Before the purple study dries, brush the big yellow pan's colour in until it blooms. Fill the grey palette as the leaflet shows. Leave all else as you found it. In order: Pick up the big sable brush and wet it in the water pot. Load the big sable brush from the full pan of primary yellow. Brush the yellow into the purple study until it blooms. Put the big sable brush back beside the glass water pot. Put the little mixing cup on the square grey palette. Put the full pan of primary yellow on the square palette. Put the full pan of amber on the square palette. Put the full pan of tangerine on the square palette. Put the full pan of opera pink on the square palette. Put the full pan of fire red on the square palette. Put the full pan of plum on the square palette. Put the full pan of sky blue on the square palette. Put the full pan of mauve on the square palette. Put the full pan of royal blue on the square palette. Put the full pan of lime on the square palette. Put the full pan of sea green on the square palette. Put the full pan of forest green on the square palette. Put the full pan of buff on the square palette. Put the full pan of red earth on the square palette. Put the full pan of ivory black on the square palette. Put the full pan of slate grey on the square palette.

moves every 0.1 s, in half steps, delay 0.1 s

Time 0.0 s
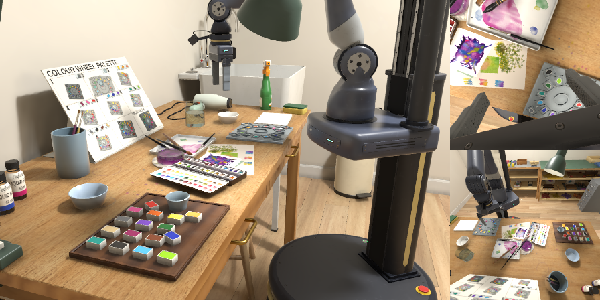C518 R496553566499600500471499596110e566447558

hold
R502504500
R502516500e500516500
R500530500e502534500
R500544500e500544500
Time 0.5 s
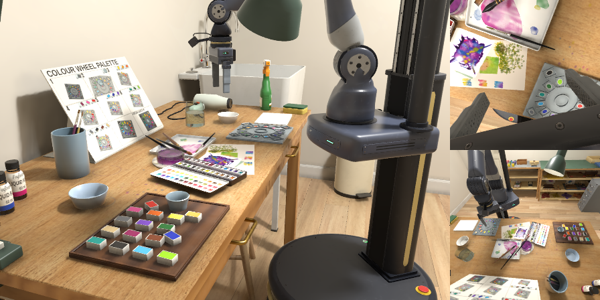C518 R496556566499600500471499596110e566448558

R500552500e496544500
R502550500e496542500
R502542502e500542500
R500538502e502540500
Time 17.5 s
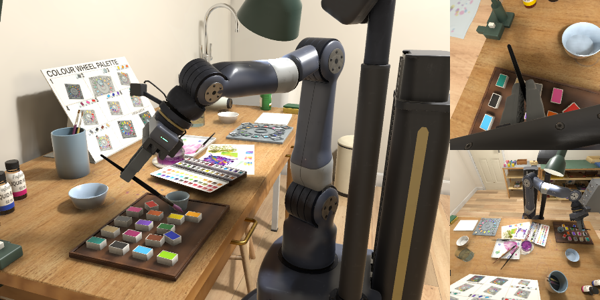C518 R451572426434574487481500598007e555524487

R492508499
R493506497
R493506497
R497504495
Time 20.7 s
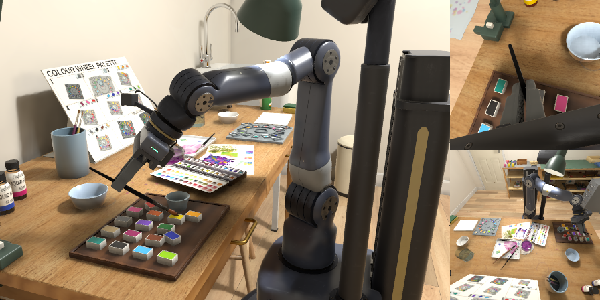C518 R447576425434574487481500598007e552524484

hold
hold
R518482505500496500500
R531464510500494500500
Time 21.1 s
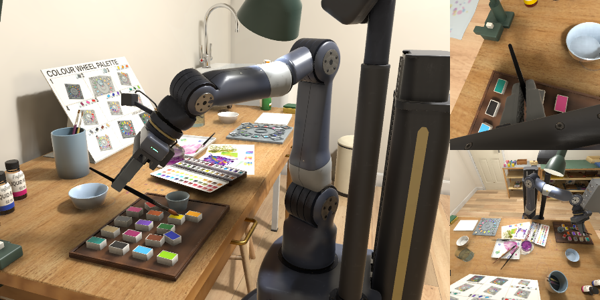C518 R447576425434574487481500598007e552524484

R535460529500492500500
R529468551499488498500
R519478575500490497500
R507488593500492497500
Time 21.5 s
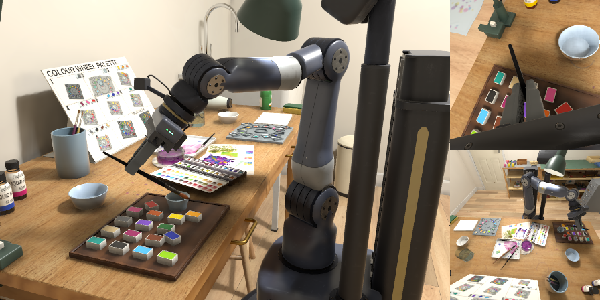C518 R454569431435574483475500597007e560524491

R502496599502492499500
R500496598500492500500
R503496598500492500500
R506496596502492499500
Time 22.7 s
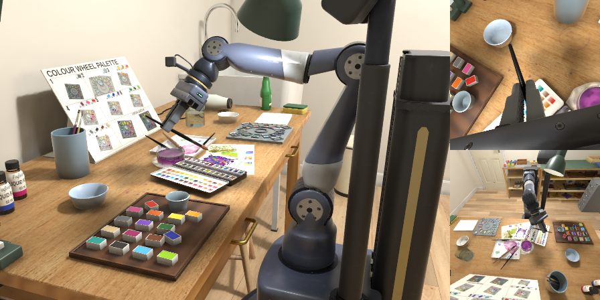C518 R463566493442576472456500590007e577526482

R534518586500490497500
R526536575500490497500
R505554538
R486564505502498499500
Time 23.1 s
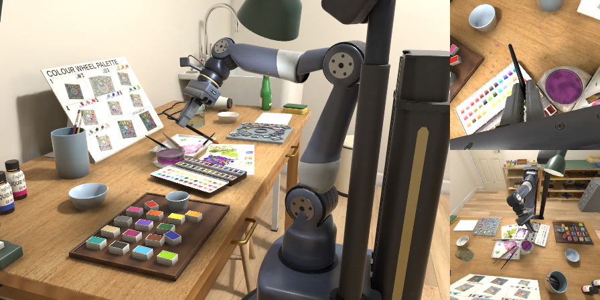C518 R470570511444577468450500586007e570525479

R481554491
R487536492
R491522494
R492514496
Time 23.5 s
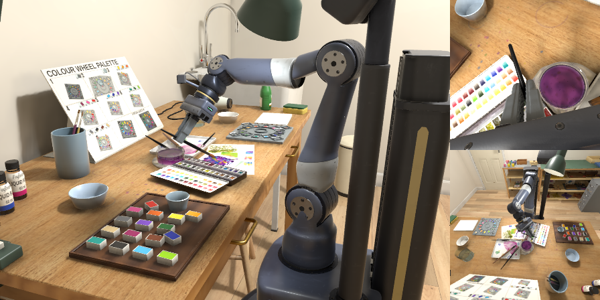C518 R467581511445577468449500586007e567524482

R492510496
R492510496
hold
hold
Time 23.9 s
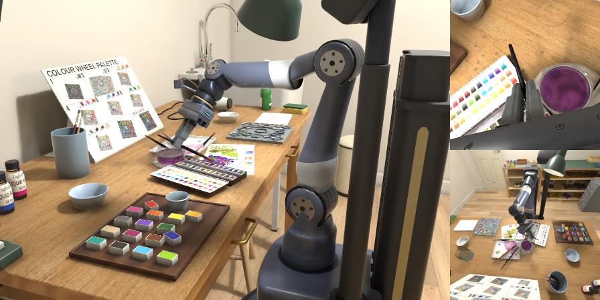C518 R465584510445577468449500586007e566524483

R500500500
hold
hold
hold
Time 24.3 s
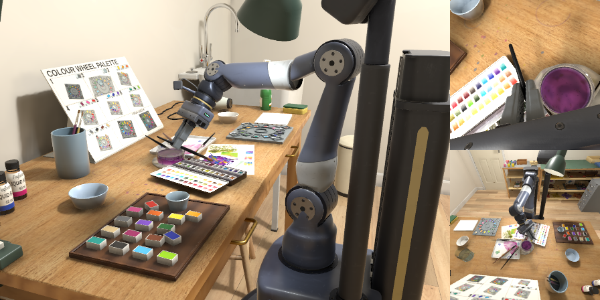C518 R465584510445577468449500586007e566524483

hold
hold
hold
hold
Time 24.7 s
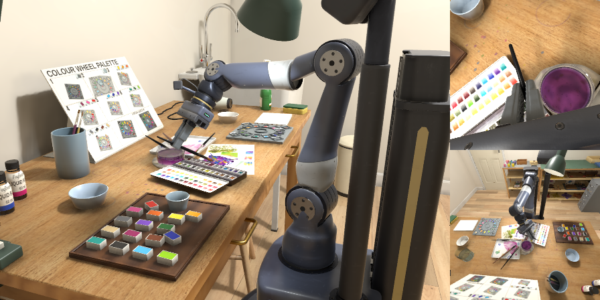C518 R465584510445577468449500586007e566524483

hold
hold
hold
hold
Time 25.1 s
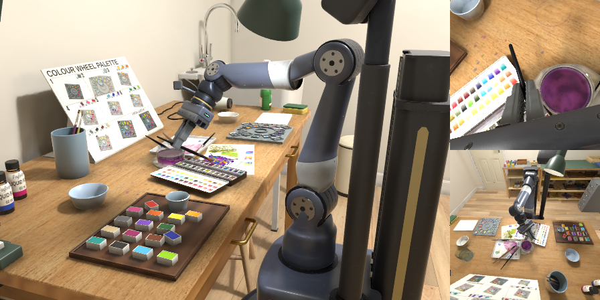C518 R465584510445577468449500586007e566524483

hold
hold
hold
hold
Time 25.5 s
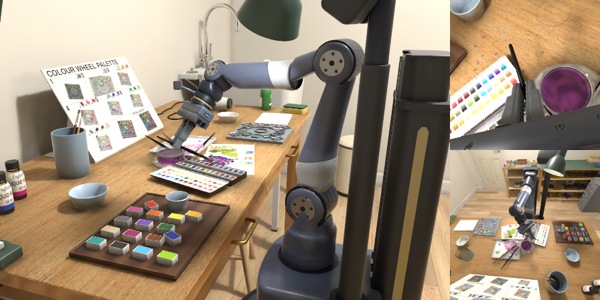C518 R465584510445577468449500586007e566524483

hold
hold
hold
hold
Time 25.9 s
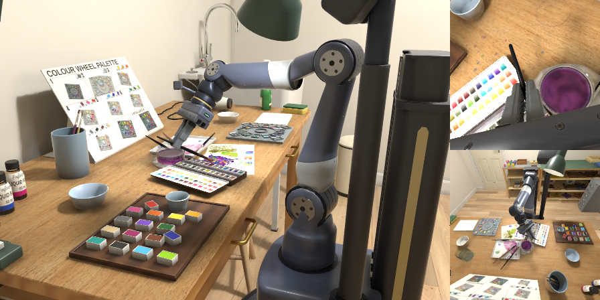C518 R465584510445577468449500586007e566524483

hold
hold
hold
hold
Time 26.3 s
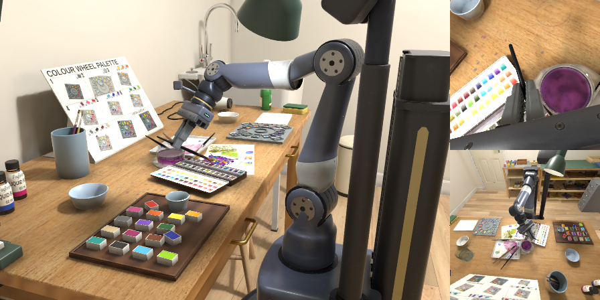C518 R465584510445577468449500586007e566524483

hold
hold
hold
hold
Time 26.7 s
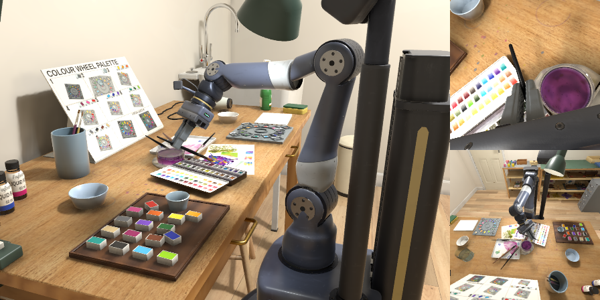C518 R465584510445577468449500586007e566524483

hold
hold
hold
hold
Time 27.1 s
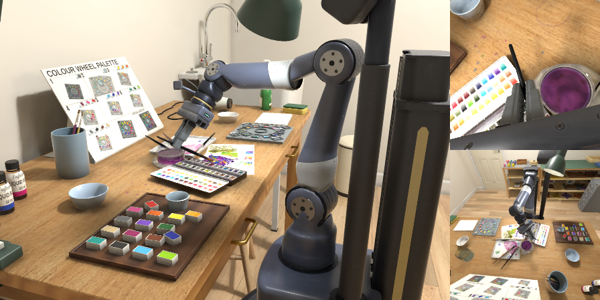C518 R465584510445577468449500586007e566524483

hold
hold
hold
R500500500
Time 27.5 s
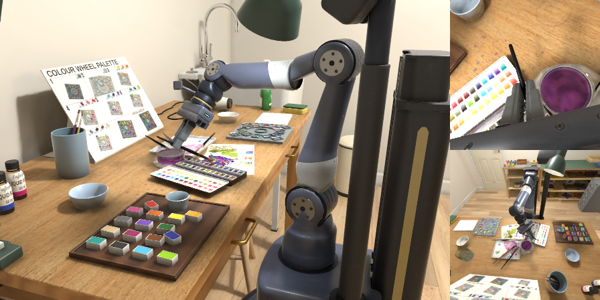C518 R465584510445577468449500586007e566524483

hold
hold
R500486507499506498500
R499474516499512496500
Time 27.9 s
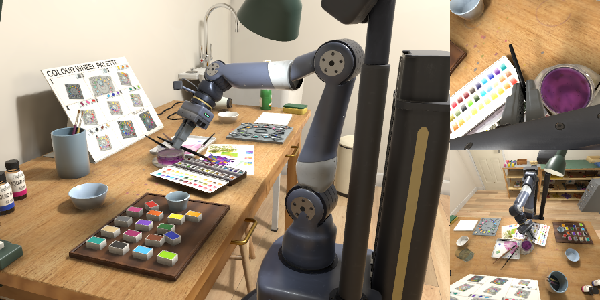C518 R465584510445577468449500586007e566524483

R491474526499522491500
R480480531498530487500
R478484535498534487500
R479488537498534487500
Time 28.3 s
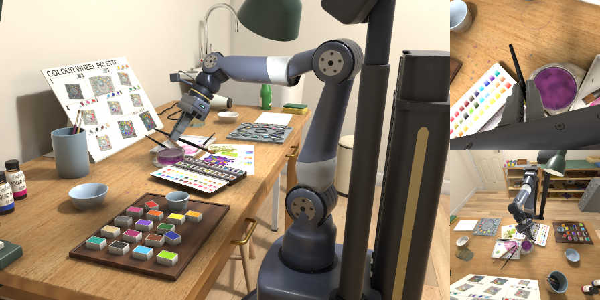C518 R463579515446580475463504593007e565524484

R481492535498534487500
R481496533497534485500
R482500530498534487500
R482502530500534486500
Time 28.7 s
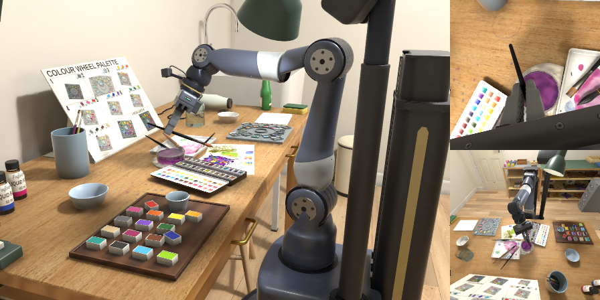C518 R458577522450585487489508599007e560524487

R482504527498534487500
R483508524498534487500
R485510520498534487500
R485512518497536485500
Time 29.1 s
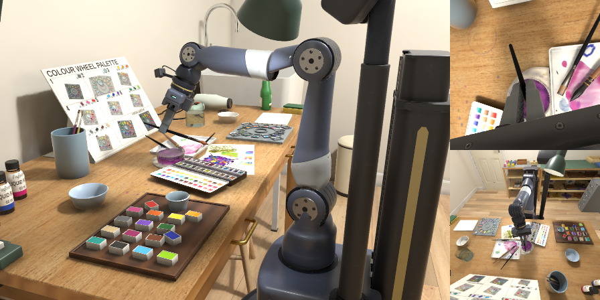C518 R454578528457590498515510598007e554524490

R488512518498536487500
R491514519498534487500
R495514518498534487500
R499514516497534485500
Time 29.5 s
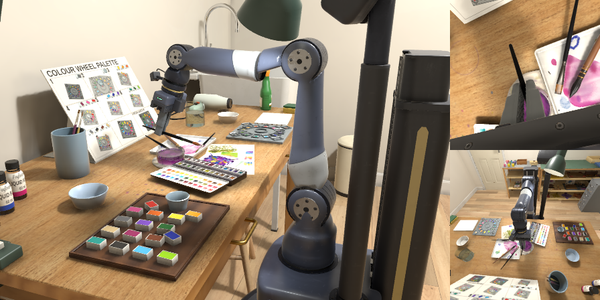C518 R451581532467594506542508591007e547524493

R502516513497534485500
R506518515498534487500
R512520516498532487500
R517524517499528488500
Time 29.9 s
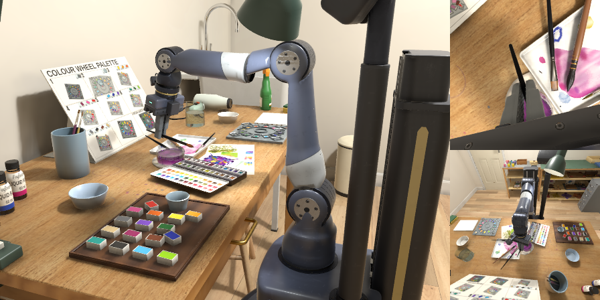C518 R451585535480597511564505576007e541525495

R516522516499522491500
R515520511498514494500
R509518506499506496500
R504516502
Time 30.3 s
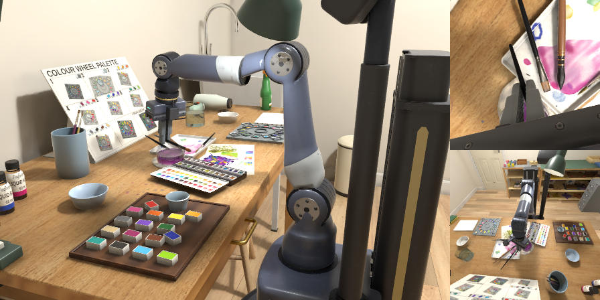C518 R454590538488599513576501565007e538526497

R500510500
hold
hold
R500500500501502502510
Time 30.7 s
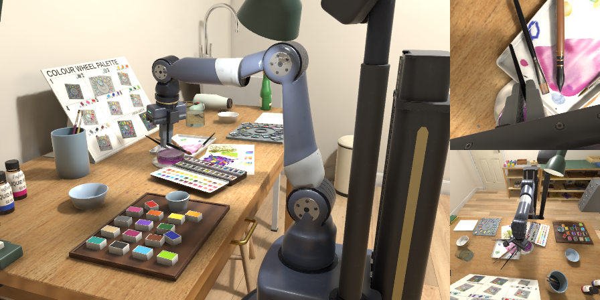C518 R455592538490599513577500564007e538526497

R500500500501502502506
R503500500500500500500
hold
hold
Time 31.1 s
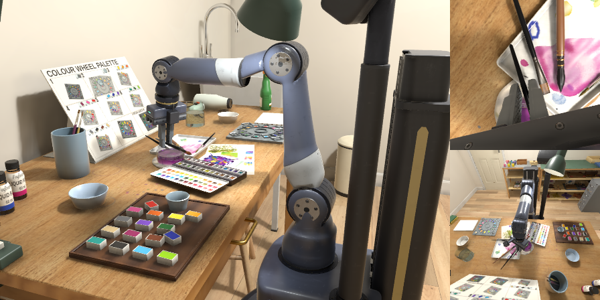C518 R455592538489599513577500564013e538526497

R500498500
hold
hold
R500478500500498500540
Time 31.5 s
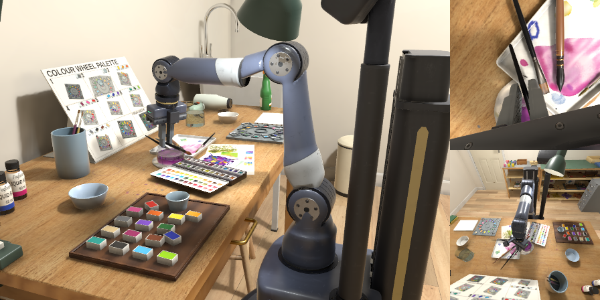C518 R455592538490599513577500564013e538526497

R502456496500494500540
R506450474499482498540
R512458448497472495540
R517470424495472493532
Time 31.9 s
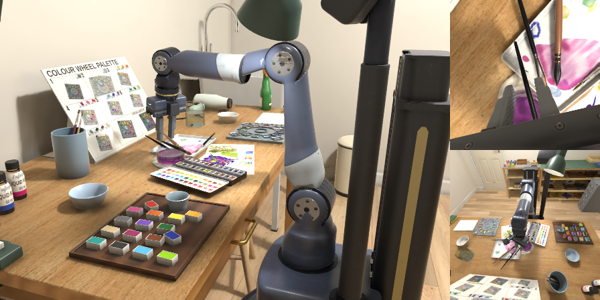C518 R455585536489599512573500569034e539526496

R520478407497474495500
R523488401498478497500
R522494399498480497500
R522498399498480497500
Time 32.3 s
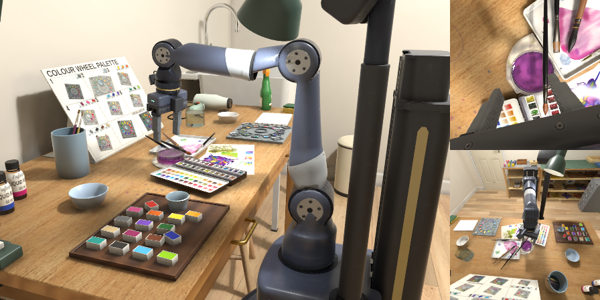C518 R459580517491599508558498582066e547524491

R523498398497480495500
R523498398497478495500
R521500397497476495500
R522502399497476495500
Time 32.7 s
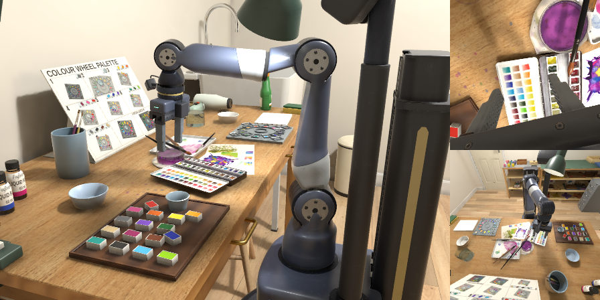C518 R464580495493600506544498590066e553524489

R523500398497478495500
R522500399498480497500
R521504397498482497500
R521508397497480495500
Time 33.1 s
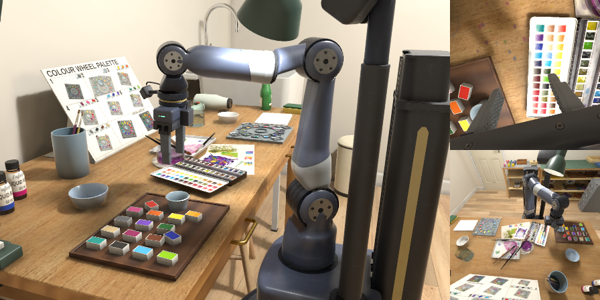C518 R469580473495600504528498596066e555524488

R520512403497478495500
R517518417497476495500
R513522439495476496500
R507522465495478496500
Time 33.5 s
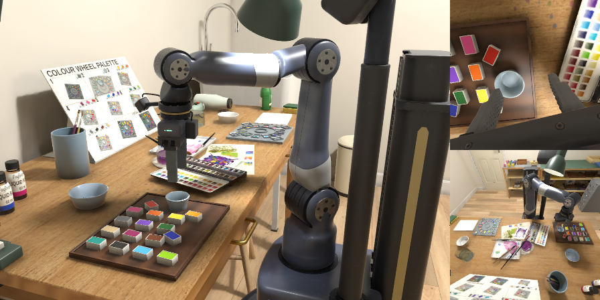C518 R474582452498600502512498599066e552524486

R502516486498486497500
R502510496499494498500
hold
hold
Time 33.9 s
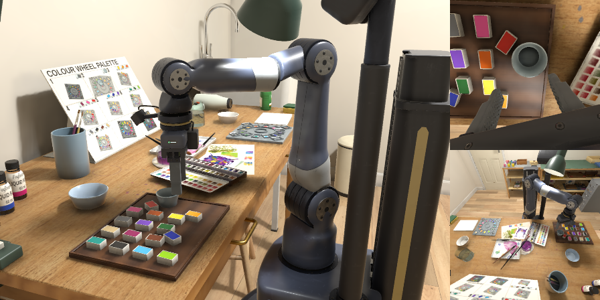C518 R475586447500600501501499600066e550524485

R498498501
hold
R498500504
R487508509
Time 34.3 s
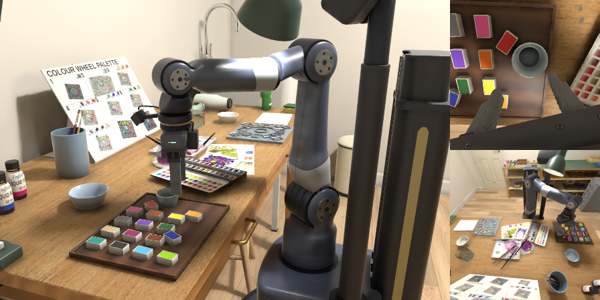C518 R475586447500600500501500600066e550524485

R474516516
R468520517
R471522518
R482524513
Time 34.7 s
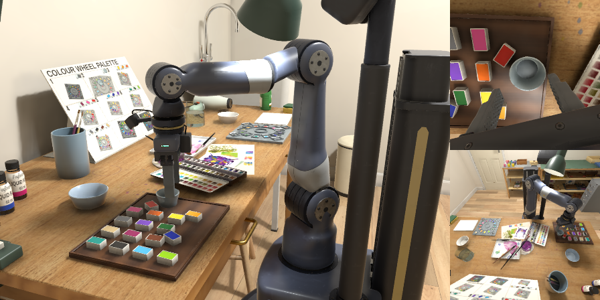C518 R470589450500600500501500600066e547524484

R493522505
R501512502
hold
hold
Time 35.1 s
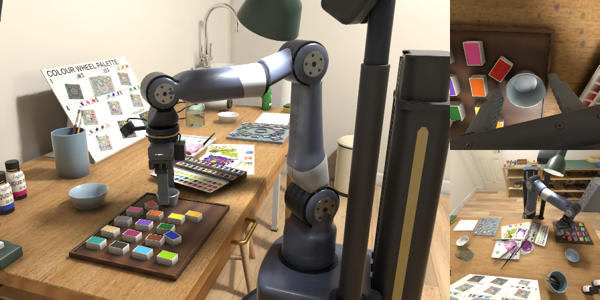C518 R468594451500600500501500600066e545525483

R500500500
R500500500500498500475
hold
hold
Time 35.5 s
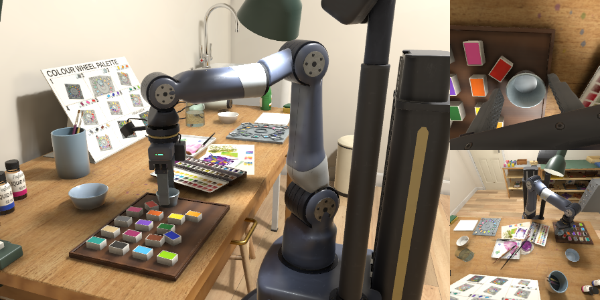C518 R468594451500600500500500600061e545525483

hold
hold
hold
R501496502500502500500
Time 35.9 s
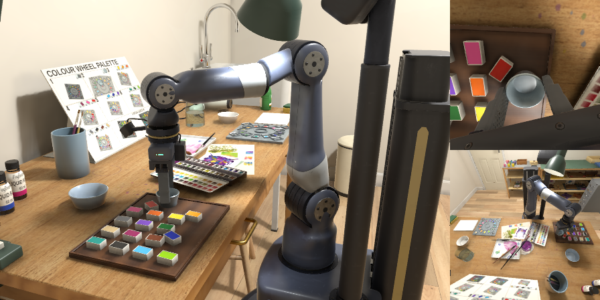C518 R468594451500600500500500600050e545525483

R502478503500506500500
R503458508498512501500
R506450525500522500500
R510450545500530500500
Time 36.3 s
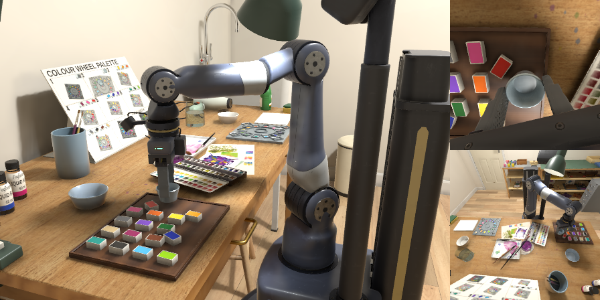C518 R468589451500600500505500600050e546525484

R515458570500534500500
R520468591500534500500
R523480601500530500500
R525488605502526499500
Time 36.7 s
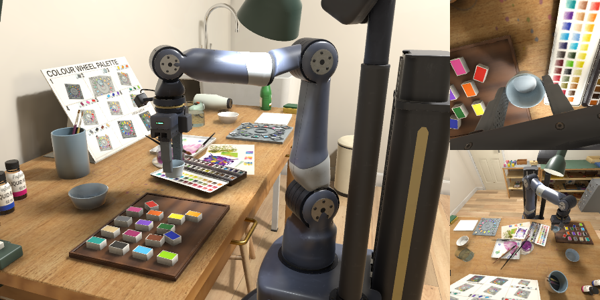C518 R470580466500600500529501596050e552524487

R525496605502524499500
R524498603502526499500
R527500604502530499500
R529500604500530500500
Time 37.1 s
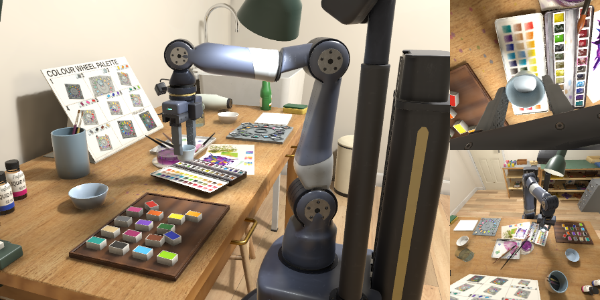C518 R475579488500600499547501588050e560524489

R532500605501530502500
R535500602503530500500
R539502600502530499500
R542502600502530499500
